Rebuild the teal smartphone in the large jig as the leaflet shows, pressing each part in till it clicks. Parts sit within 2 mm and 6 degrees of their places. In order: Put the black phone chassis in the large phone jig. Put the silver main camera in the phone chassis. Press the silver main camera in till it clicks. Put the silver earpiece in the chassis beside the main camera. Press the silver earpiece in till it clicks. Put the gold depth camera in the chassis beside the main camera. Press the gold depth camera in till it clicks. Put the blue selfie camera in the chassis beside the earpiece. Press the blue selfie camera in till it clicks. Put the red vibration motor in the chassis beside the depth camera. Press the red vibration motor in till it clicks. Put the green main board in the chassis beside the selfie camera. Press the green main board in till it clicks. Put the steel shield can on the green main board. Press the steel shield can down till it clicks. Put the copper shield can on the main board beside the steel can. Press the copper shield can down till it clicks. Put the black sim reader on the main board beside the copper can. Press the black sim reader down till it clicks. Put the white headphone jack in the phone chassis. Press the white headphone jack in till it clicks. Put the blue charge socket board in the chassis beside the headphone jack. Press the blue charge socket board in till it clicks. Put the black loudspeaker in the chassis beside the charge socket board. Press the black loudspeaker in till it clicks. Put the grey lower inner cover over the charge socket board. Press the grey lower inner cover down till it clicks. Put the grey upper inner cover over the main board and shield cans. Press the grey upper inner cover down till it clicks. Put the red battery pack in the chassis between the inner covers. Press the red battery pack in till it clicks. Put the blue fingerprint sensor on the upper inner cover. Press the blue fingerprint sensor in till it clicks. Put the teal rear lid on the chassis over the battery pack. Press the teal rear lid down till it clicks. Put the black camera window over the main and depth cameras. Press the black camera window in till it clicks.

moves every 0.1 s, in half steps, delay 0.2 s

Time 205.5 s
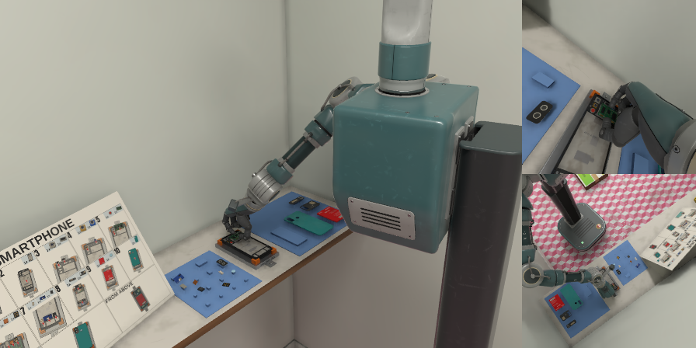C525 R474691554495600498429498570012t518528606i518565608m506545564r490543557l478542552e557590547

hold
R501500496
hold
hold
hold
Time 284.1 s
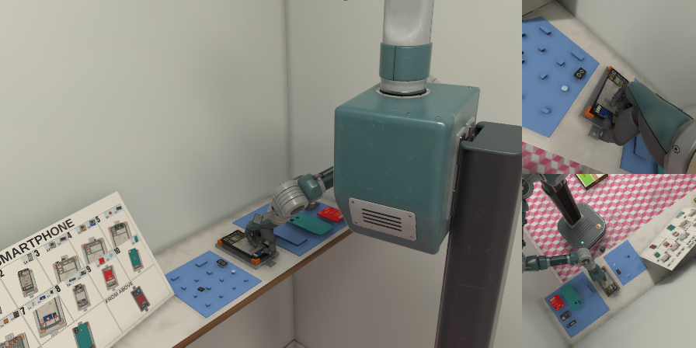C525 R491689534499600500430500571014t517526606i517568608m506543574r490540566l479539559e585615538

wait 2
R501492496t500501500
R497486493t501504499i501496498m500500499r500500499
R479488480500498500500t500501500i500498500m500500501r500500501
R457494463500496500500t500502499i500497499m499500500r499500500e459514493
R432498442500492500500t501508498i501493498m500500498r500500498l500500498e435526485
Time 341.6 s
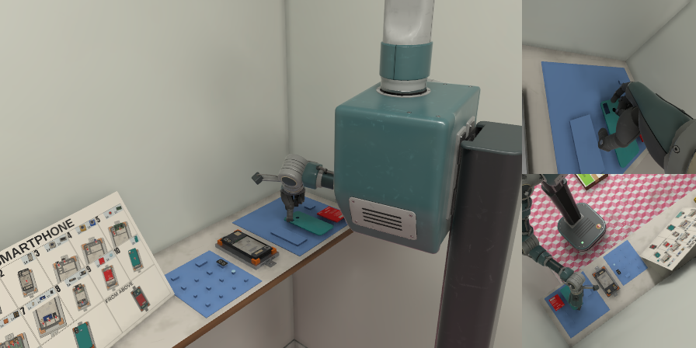C525 R516684577499600500508500600038t515510614i515583615m506543574r490541566l478539560e589641511

R578498529500542498500
R580498529500542498500
R581502527500542500500e514494502
R573506526500542500500e505496505
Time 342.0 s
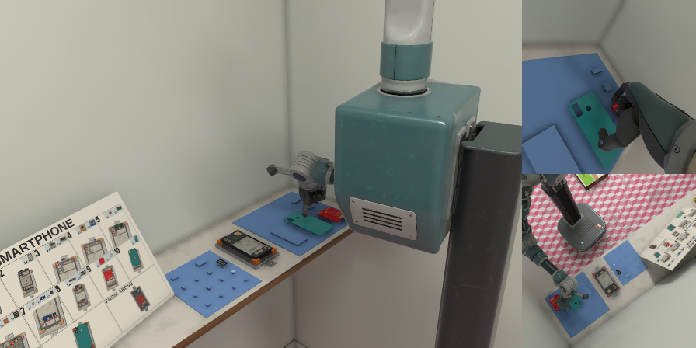C525 R532684583499600501536499593038t515510614i515583615m506543574r490541566l478539560e592641509

R563514522500542498500e493500505
R542520513500538498500e482504501
R523520506500532498500
R508516501502522500500
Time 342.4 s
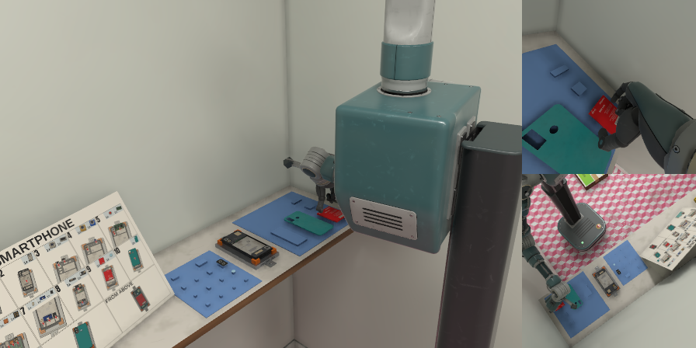C525 R547687589499600501561500579038t515510614i515583615m506543574r490541566l478539560e592641510

R504506499
hold
R501498496500500500500
hold
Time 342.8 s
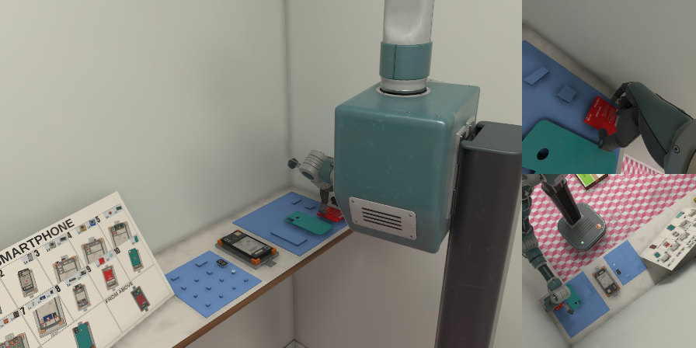C525 R548689589499600501571500570038t515510614i515583615m506543574r490541566l478539560e589642509

hold
R500498498
hold
hold
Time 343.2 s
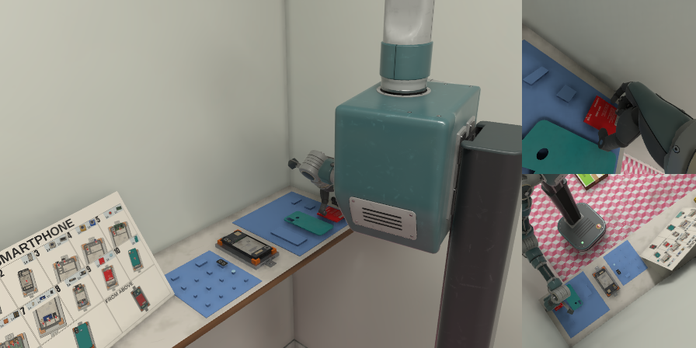C525 R549689589499600501571500570038t515510614i515583615m506543574r490541566l478539560e589642509

hold
R500504498
R500512500
R500518498
R500516498
R501510496
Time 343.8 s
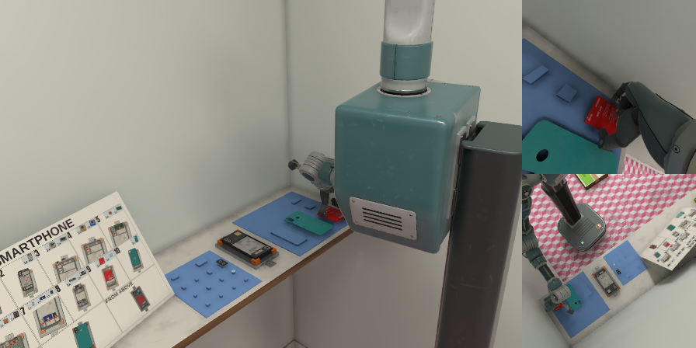C525 R549692590499600501571500570038t515510614i515583615m506543574r490541566l478539560e589642509

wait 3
Rt500504500i500496500r500500499
Rt500506499i501493499m500500498r500500497l501500498
Rm500500497
R502500498m500500497r500500497l501500497
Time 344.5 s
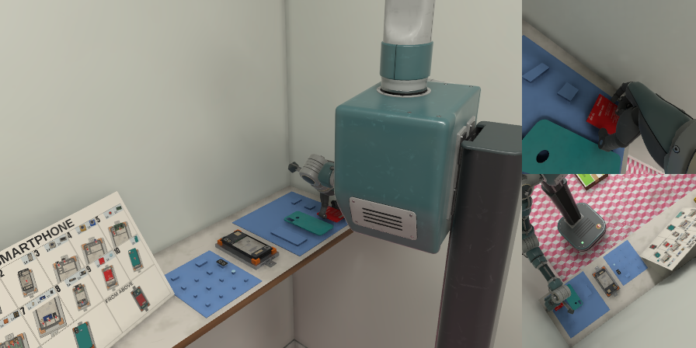C525 R548693590499600501571500570038t515511614i515583614m506543574r490541566l478539560e588642509

R502498498m500500497r500500497
Rm500500497l500500498
R501498496
Rt500506499i500495499m500500498r500501498l500501498
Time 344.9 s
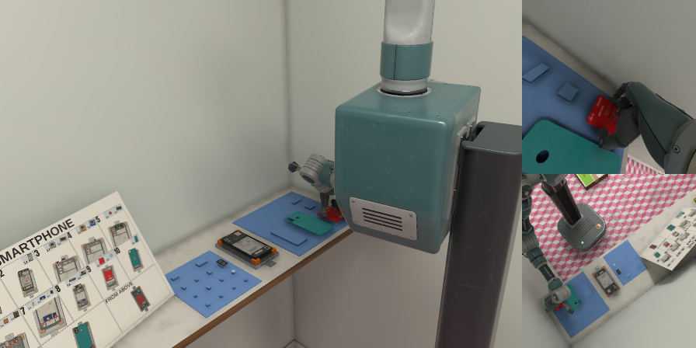C525 R549692590499600501571500570035t515512613i515581614m506544570r490540562l479539556e588642509

Rt500507499i500494499m500501498
hold
Rt501509499i501492498m500500497r499501498l500501498
hold
Rm500500497r500501497l500501498
R500496498
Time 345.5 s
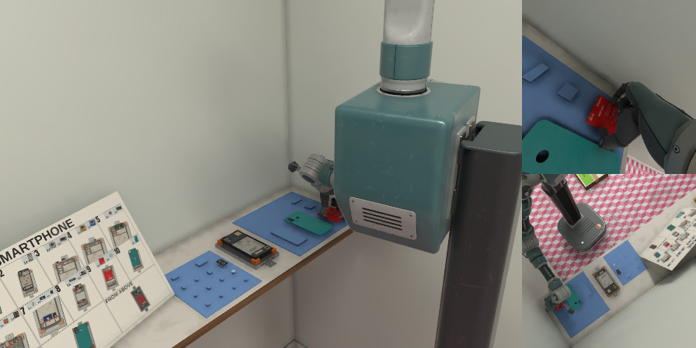C525 R549692590499600501571500570036t515512613i515581614m506544566r490542559l479541553e588642509

R500486498
R498474498
R487462490
R471456477
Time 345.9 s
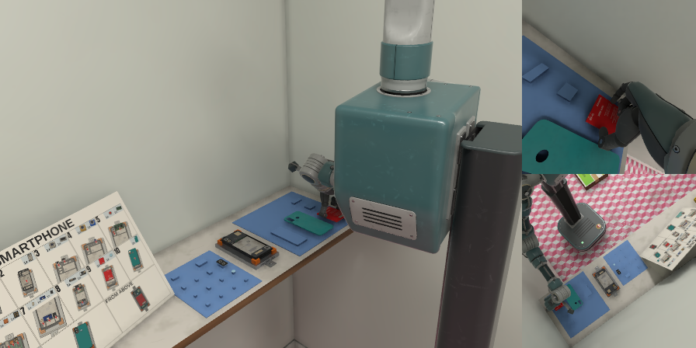C525 R549691590499600501571500570036t515512613i515581614m506544563r490542557l478542552e589642509

R444464458
R422480445m500501499r499501499l500500499
R409492435502500500500e447514487
R407496434e445512487
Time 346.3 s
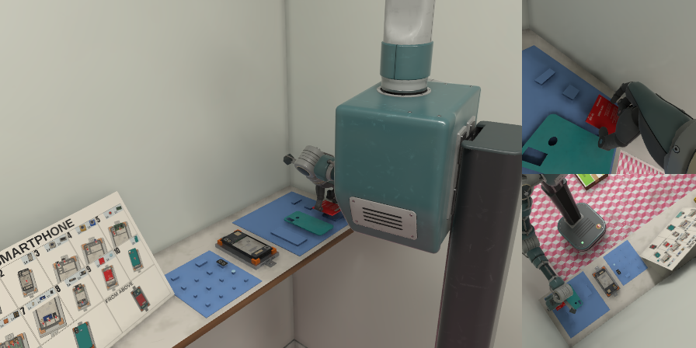C525 R541684584499600501571500570036t515512613i515581614m506544563r490542557l478542552e584643508

R409498435502500502500
R409498435
R407498434
R407498434
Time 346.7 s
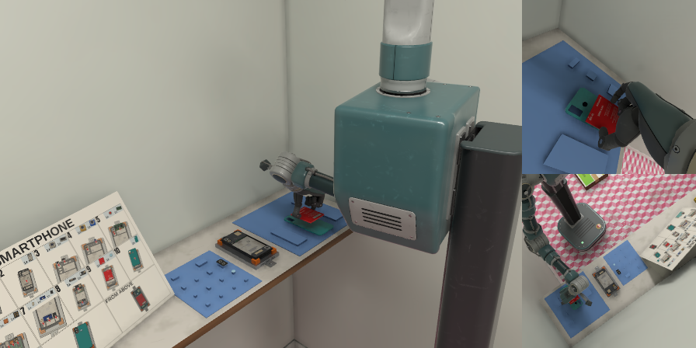C525 R522684572498600503571500570036t515512613i515581614m506545562r490543556l478542551e572646504

R409498435500500502500
R409498437502500502500
R409498435e433492479
R411498437
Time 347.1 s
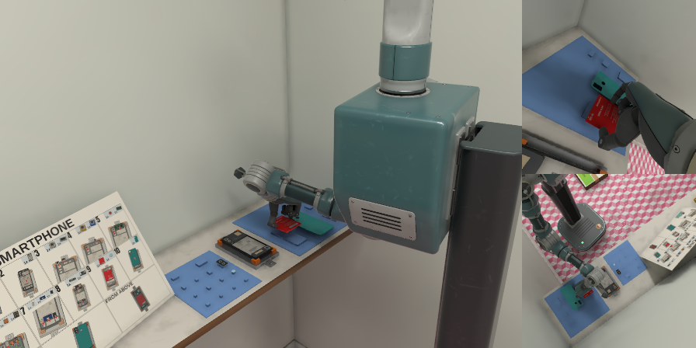C525 R504683559497600502571500570036t515512613i515581614m506545562r490543556l478542551e558647499

R420502442502500502500
R435506451
R457512465
R475514480
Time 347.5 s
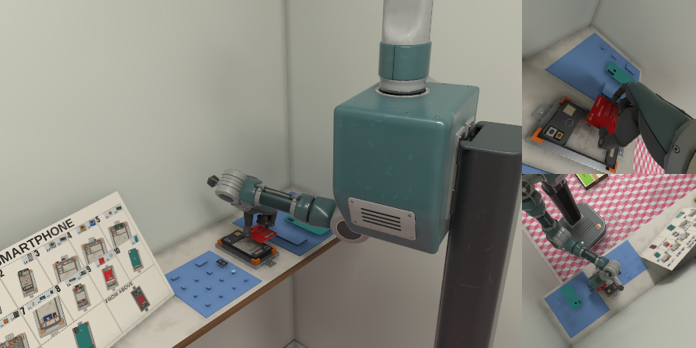C525 R486684548496600504572500570036t515512613i515581614m506545562r490543556l478542551e545645494

R489512490t499509498
hold
hold
hold
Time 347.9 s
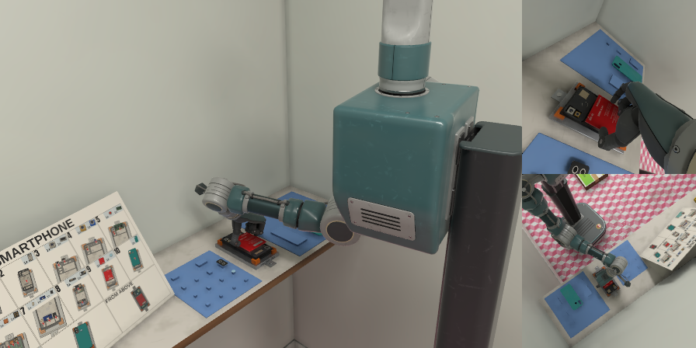C525 R482687544496600503572500570036t515512613i515581614m506545562r490543556l478542551e542644493

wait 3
R500502498502500500500
R502504498
R502508498
R500508498502500500500
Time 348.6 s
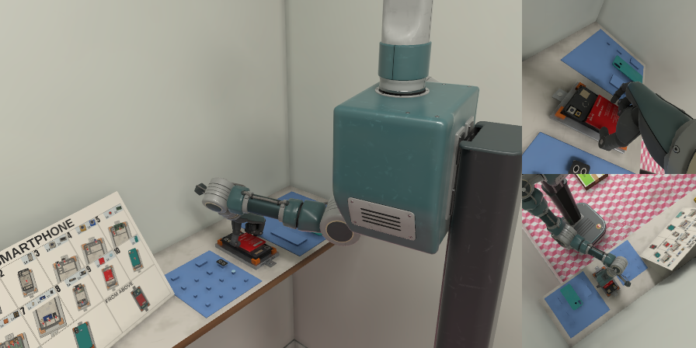C525 R482687545496600504572500570036t514512613i515581614m506545562r490543556l478542551e543644492

R501506496
R501502496
hold
hold
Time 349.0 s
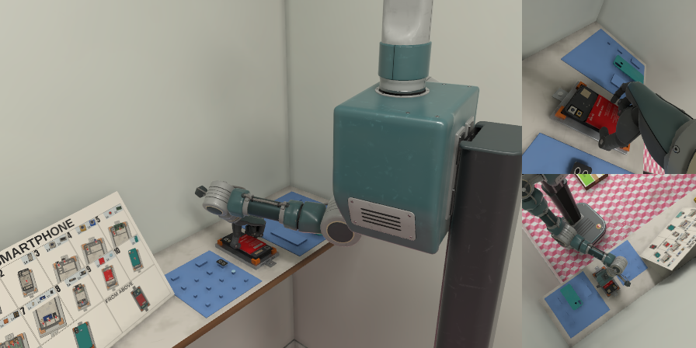C525 R482689545496600505572500570036t514512613i515581614m506545562r490543556l478542551e543644492

hold
R500498498t500507499i501493499
R500496498t500502500i500498500
R500494498t500499501i500501501
R501490496500500498500t500498502i500502502
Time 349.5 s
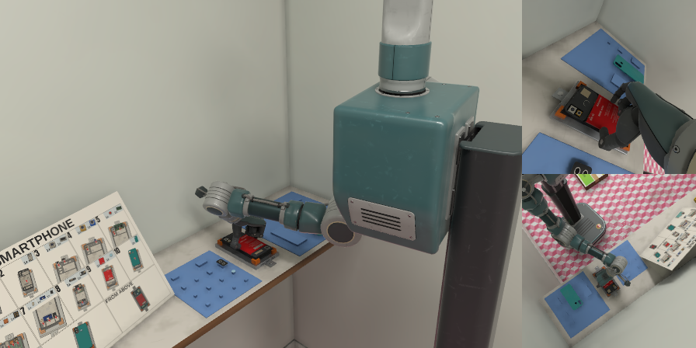C525 R482689545496600505572500570036t514512613i515581614m506545562r490543556l478542551e543644492

R503484494495500495500t500498504i500503504
R504478490491498494500t500498503m500499504r500498503l500499503
R503482492493482495500t501498502i500501502m500498507r500497504
R503492494498462498500m500499508r500498506l501498506
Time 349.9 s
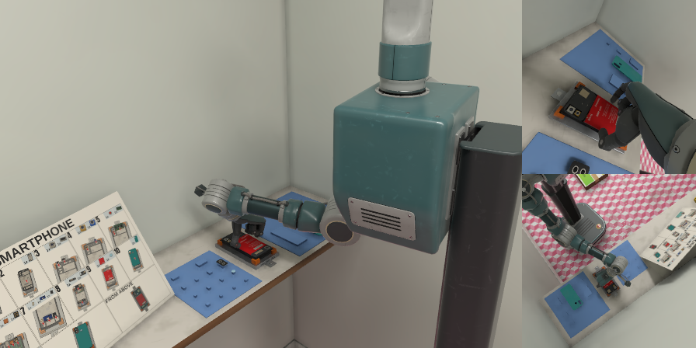C525 R482686544498600502571500570040t514510616i515585618m506545563r490542557l478541552e542644493

R503500496500438500500i500501500m500500507e563516522
R502500498500422500500m500500505l500500503
R502500498500412500500r500500502l500500502
R500500498500410500500r500500502
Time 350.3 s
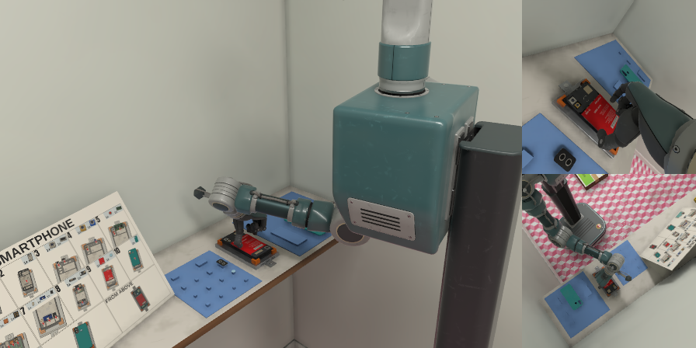C525 R482685544499600501540500592041t515508617i515585618m506544573r490540563l478539557e553646497

R500500498500410502500r500500502e592492547
R500500498500412502500r500500502l501500501
R502500498500412502500
R502500498500414502500
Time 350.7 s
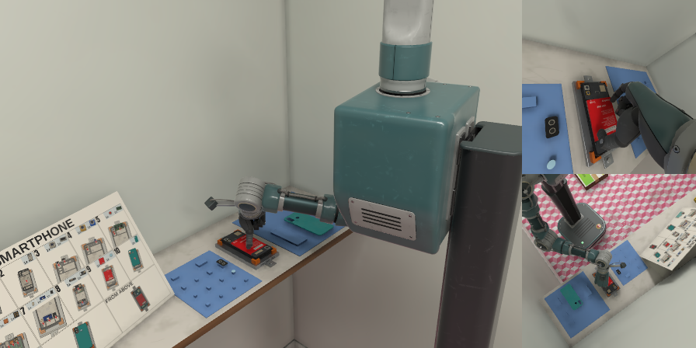C525 R482685544500600501480499598041t515508617i515586618m506543574r490540565l478539559e570645505

R502498498500426502500e560462556
R500498498500444502500
R498498500500468502500
hold
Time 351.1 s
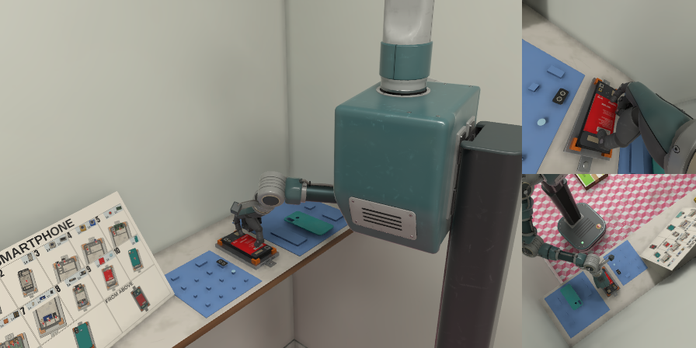C525 R483685543500600501434499575041t515508617i515586618m506543574r490540566l479539559e582639515

hold
hold
hold
R500502498t500505493i500495493
